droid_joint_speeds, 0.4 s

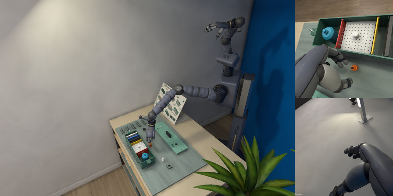R joints 163 12 -53 73 87 -104 36, 222 8 826, 68 7 -73, 59 54 60, 96, tips 15 -12 123, 21 106 124, 4 106 125, -13 107 122, -28 104 102. L joints 104 20 126 61 -137 -47 41, 501 654 111, 9 -30 -95, 18 -93 31, 34, tips 15 -23 124, 24 -72 126, 6 -71 125, -10 -40 66, -21 -39 59. Torso joints 694. Base. Camera -142 1558 1219, 48 -70 -53, -85 -52 -10

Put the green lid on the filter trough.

[0.00, 0.00, 0.00, -0.01, 0.00, 0.00, -0.01, 0.00, 0.000, 0.000, 0.000, 0.000, 0.000, 0.000, 0.000, 0.000, 0.000, 0.000, 0.000, 0.000, 0.000, 0.000, 0.000, 0.20, -0.03, 0.09, 0.45, 0.37, 0.06, -0.97, 0.64, 0.000, 0.000, 0.000, 0.000, 0.000, 0.000, 0.000, 0.000, 0.000, 0.000, 0.000, 0.000, 0.000, 0.000, 0.000, -0.002, 0.000, 0.000, 0.000]
